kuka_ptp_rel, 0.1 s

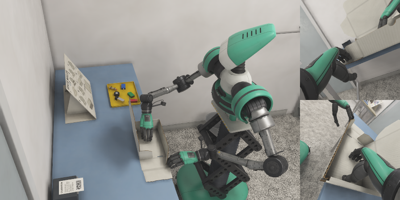R joints 39 23 -38 88 65 -77 -47, 486 -41 867, 2 0 -100, 15 99 0, 67, tips 15 6 125, 21 87 125, 4 88 125, -12 88 122, -27 86 110. L joints -15 56 -35 126 -57 -45 108, 401 186 853, 62 -16 -77, -78 -9 -61, 52, tips 15 -13 124, 21 -79 125, 4 -80 125, -12 -81 121, -28 -83 109. Torso joints 302. Base. Camera 815 1210 2150, -20 -76 -62, -97 23 3

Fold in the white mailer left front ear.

R: GRIP(67.3)
R: SET_thumb({thumb_x 0.1, thumb_y 1.5, thumb_z 0.3})
L: PTP_REL {A1 5.91, A2 1.48, A3 -1.39, A4 1.79, A5 14.84, A6 -1.86, A7 -9.17}
L: GRIP(54.8)
